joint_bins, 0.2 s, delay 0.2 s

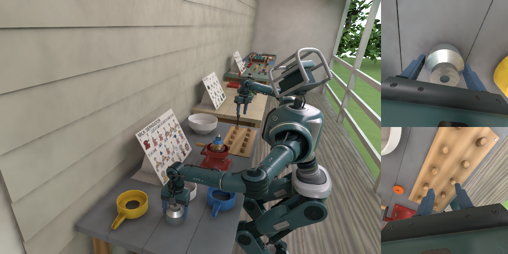R joints 117 88 -99 119 -80 106 78, 331 -401 922, -1 0 -100, -71 -70 0, 46. L joints 75 73 -85 83 87 -81 -79, 453 486 750, 0 0 -100, 100 1 0, 82. Torso joints 261. Base. Camera 154 1232 1497, 29 -87 -40, -94 -33 4

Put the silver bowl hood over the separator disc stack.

128 128 128 128 128 128 128 106 128 128 128 128 128 128 128 147 128 128 128 128
